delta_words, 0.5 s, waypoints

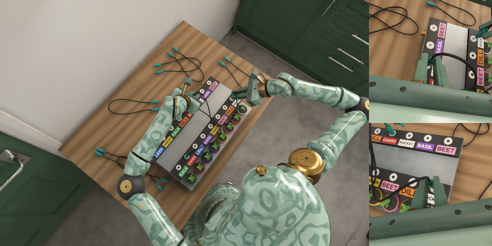R 259 906 440, -68 72 14, 20 0 98, 12. L 88 890 426, 43 70 57, 80 -1 -60, 12. Base. Camera 1030, 5 95 32, 100 -5 0

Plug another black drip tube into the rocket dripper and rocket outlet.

R left 1 down 4 tipaway 0 close 12 L right 3 down 22 away 5 close 12 B500500500
